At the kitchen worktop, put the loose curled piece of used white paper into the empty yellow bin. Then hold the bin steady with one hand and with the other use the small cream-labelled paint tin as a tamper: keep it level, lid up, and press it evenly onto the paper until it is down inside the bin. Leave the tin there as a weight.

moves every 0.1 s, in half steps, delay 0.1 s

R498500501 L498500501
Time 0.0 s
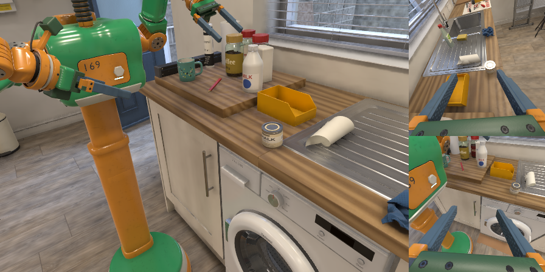C530 R443550400546552572580510441080e372543372 L513537474560555442424516437080e469485464

L509506496498494504500
L528514484493484510500
R498500501 L550526467489472518500
L572538453484460525500
L585548446479452528500
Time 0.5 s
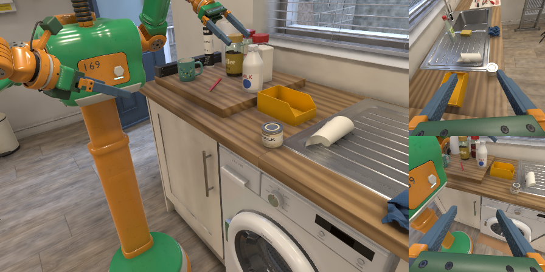C530 R443550400546552572580510441080e372543372 L522541469562558447433505426080e471489457

L589554446476450528500
L588558447476448525500
L586560448477448522500
L583564448476448521500e499556458
L583566448475448516500e504552472
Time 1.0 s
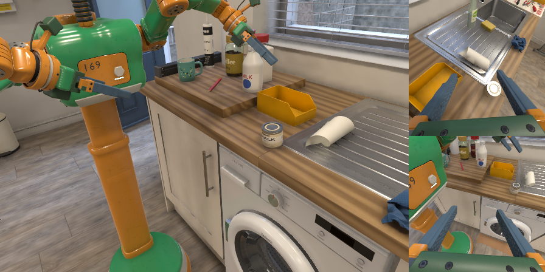C530 R443550400546552572580510441080e372543372 L546556453567565464474475407080e475506438

L583570448476448515500e512552479
L582572449477448512500e522552489
L577570450476450511500
L572570453477454510500
L560556463482462506500
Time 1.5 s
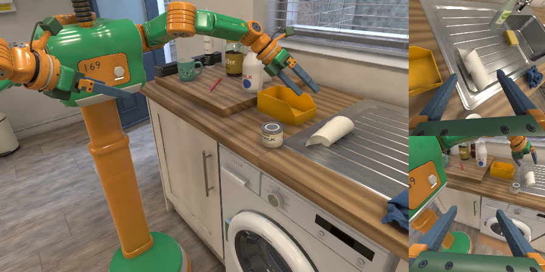C530 R443550400546552572580510441080e372543372 L569576438569570481522455414080e480519435

L542538473487472502500
L524520485492484499500
L508506494496494498500
hold
hold
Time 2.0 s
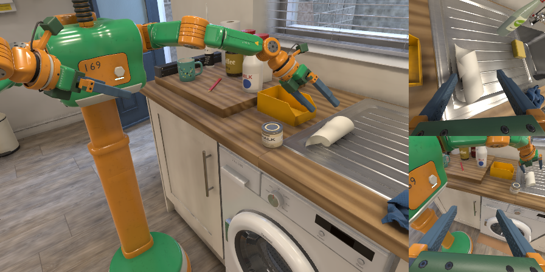C530 R443550400546552572580510441080e372543372 L577584433570570488538449423080e486528437

L497498502
hold
L500504500498500501500
L508520497496500505500
L515538494494502509500
L520554493496502508500
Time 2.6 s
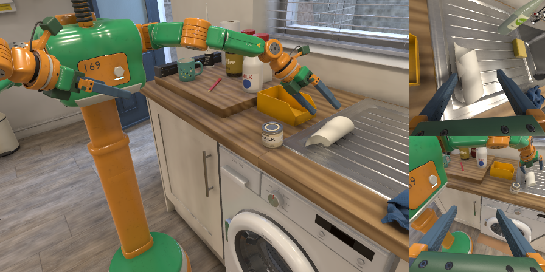C530 R443550400546552572580510441080e372543372 L578587432568572486539448424080e488529438

L522560496496502505500
L516554498
L510540500
L503520500
hold
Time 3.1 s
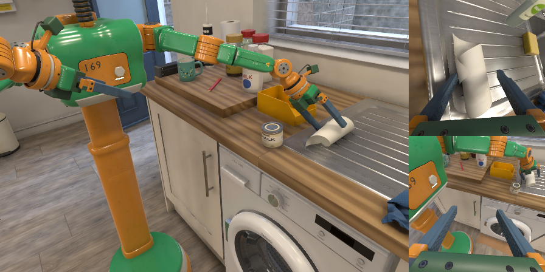C530 R443550400546552572580510441080e372543372 L583601430565574484540449424080e496541447

hold
hold
hold
hold
L492498503
L491498504
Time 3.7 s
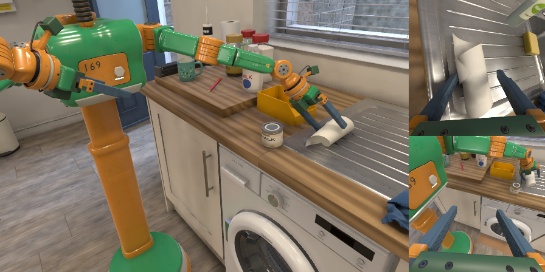C530 R443550400546552572580510441080e372543372 L583601430565574484540449424080e496542447

hold
hold
hold
L494498502500500500460
L495498504500500500460
L494498505500500500460
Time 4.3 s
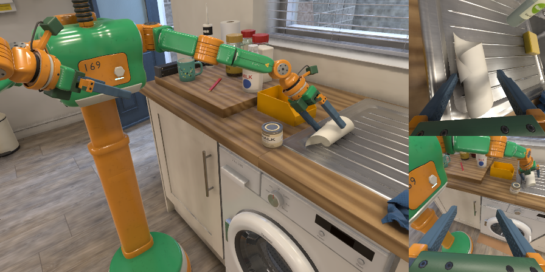C530 R443550400546552572580510441080e372543372 L583601430565574484540449424070e495541447

L494498505500500500460
L494496505500500500490
L495498506500500500490
L496498505500500500490
L495496506500498500490
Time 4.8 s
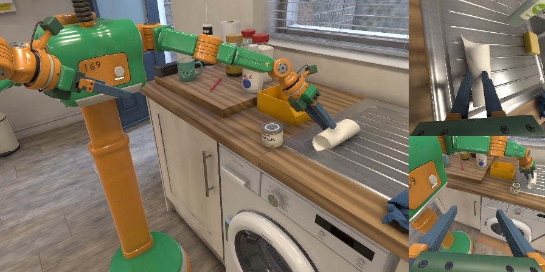C530 R443550400546552572580510441080e372543372 L582601431565574484540449424010e495541446

L490478507500500500495
L484456509500500500495
L480432513502502499500
L476416521504504499500
L474418532510516500500
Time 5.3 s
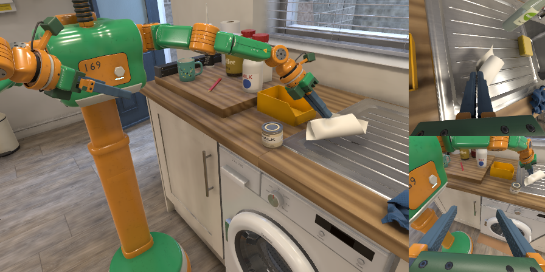C530 R443550400546552572580510441080e372543372 L580589434565574484540449424002e493533443

L474432545520528500500
L477458552527536500500
L481478554532542499500
L484488555532544499500e512476523
L482488556532544499500
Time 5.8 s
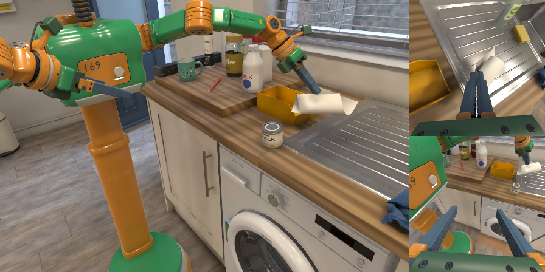C530 R443550400546552572580510441080e372543372 L575576446561577482514468406002e491520443

L481490554530544500500
L481490554530546500500
L481492554529546498500
L480494553528546497500
L481494554528546497500
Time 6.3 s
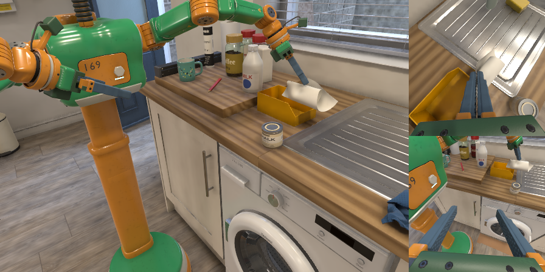C530 R443550400546552572580510441080e372543372 L571574461554582480473494404002e494515450

L482496553528546497500
L482498553526548498500
L481498552525548496500
L480500553525546496500
L482500549522544496500
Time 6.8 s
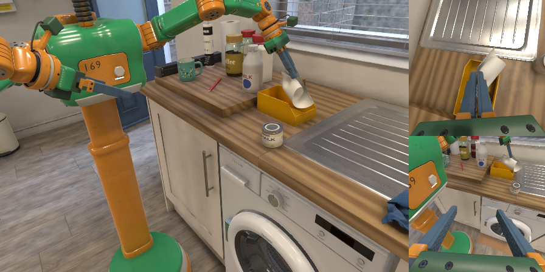C530 R443550400546552572580510441080e372543372 L566573476547586478435517426002e498513459

L486500538518536497500
L488500527512524499500
L492500513507512500500
hold
hold
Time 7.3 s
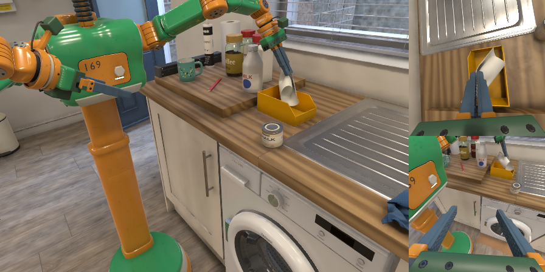C530 R443550400546552572580510441080e372543372 L564574483543588478420526446002e500513465

hold
hold
hold
L497502502496488498500
L498504501492476496500
L498506501488464497500
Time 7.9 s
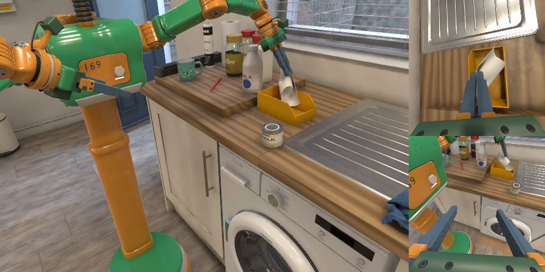C530 R443550400546552572580510441080e372543372 L564574483545587479423525441002e500513464

L498510501485454496500
L498516504485450496500
L498520504486450495500
L496532505486456495500e493506480
L495546506489464496500
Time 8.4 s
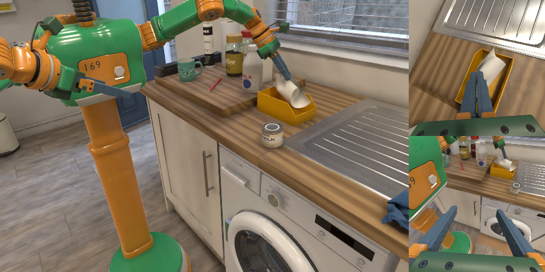C530 R443550400546552572580510441080e372543372 L565578483556582489456518412002e498513458

L489556516493478498500
L482558523
L479552526
L481544524
L486540515
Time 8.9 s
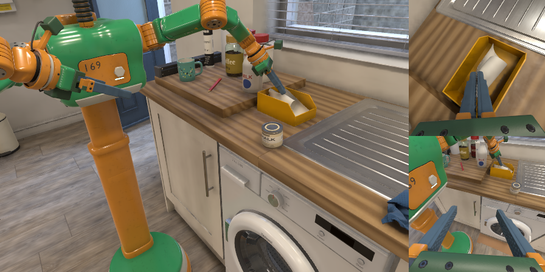C530 R443550400546552572580510441080e372543372 L562593488558581492468514406002e500519459

L492534503
L497520500
hold
L497500500
hold
hold
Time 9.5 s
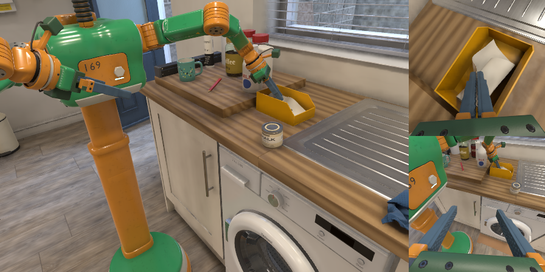C530 R443550400546552572580510441080e372543372 L561599489558581492468514406002e502524460

hold
L499500498
L500500497
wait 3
R511506514497502500460 L498498501500500500540
R524512529496506501460 L498498501500500500540
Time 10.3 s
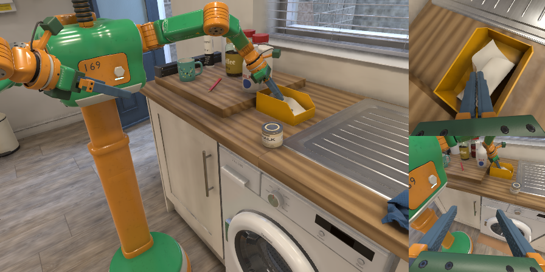C530 R443550400546552572580510441080e372543372 L562599489558581492468514406002e502524460

R540522547496510501460 L498498501500500500531
R556530561494512502500 L496494501
R563536568492514503500 L488476501
R567540570491516502500 L481454502500498500500e486462491
R564546569493516500500 L474434505500490500500
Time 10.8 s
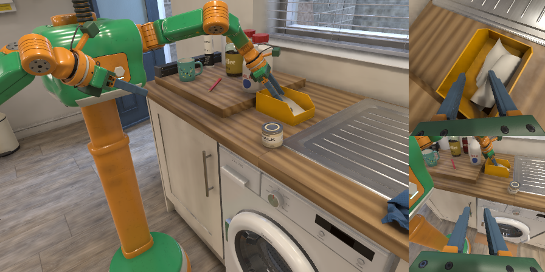C530 R456556413551557565575508434028e378545372 L561597489558581492468514406046e501522459

R563550570494514499500 L468426511497478500500
R562552569494514499500 L473444520496460498500
R560554567493516500500 L480472527495444496500
R562558566493516500500 L486490531494436492500
R561562564493514500500 L484498532493434488500e481500472
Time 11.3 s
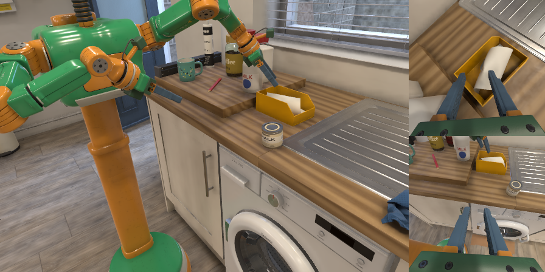C530 R473570432557561554566504425028e395547376 L555582493560580507496511401046e494512453

R554560559494514499500 L483504530494436485500
R544554552494512499500 L482508529495440484500
R532542539494510499500 L482510523498454487500
R521528524 L486508518497468490500
R508514511 L492504509498482494500
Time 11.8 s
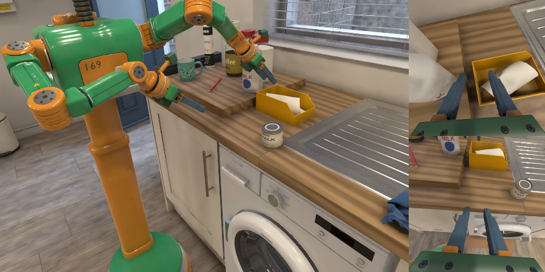C530 R487585447562564545558500419028e411553387 L552584500559573535549502413046e490514446

R501506504
R496502501500502500500
R496500501 L496500501
hold
hold
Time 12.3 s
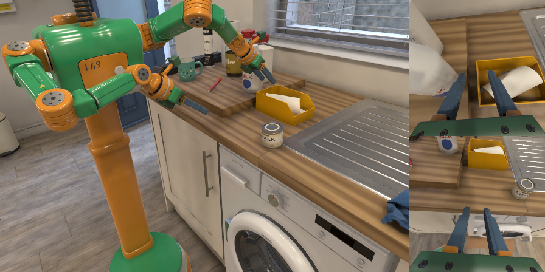C530 R488587449563564543557500418028e412554389 L551584501558572539556500417046e490515445

hold
hold
R494498499
hold
R496500501
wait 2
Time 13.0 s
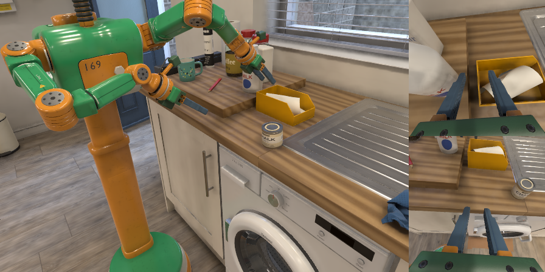C530 R488587449563564543557500418028e412554388 L551584502558572539556500417046e490515445

L498498501500500500482
L498500501
L500514503
L502532506
L504544509
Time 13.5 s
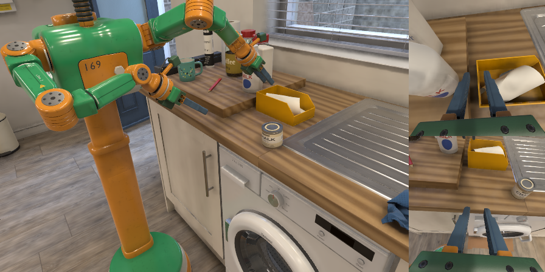C530 R488587449563564543557500418028e412555389 L552587502557572539556500417028e491516445

L506550511e517556500
L503546508e514550502
L502534506e510538503
L498518504e505518504
Le502504503
